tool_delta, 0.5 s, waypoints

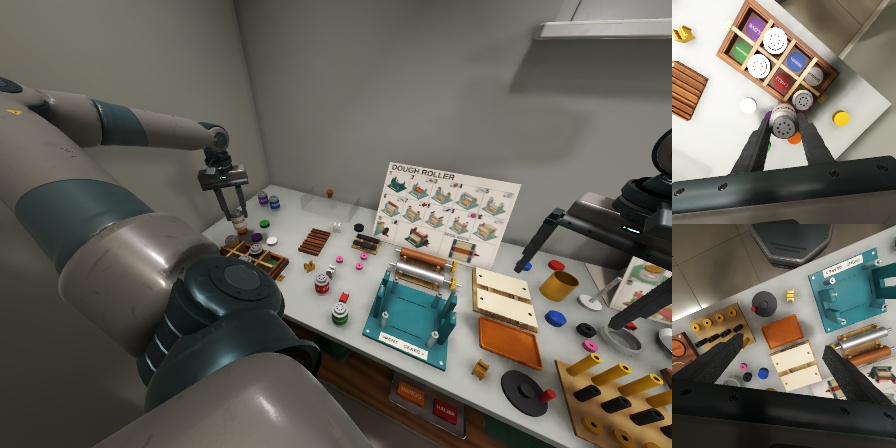R 408 341 240, 0 100 0, -58 0 81, 128. L -338 451 618, 0 100 1, -94 0 -35, 42. Base. Head 55 38. Camera 607, 0 62 78, 100 0 0

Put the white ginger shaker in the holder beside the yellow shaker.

R500500500500500500500 L552582531500501500490 B500500500
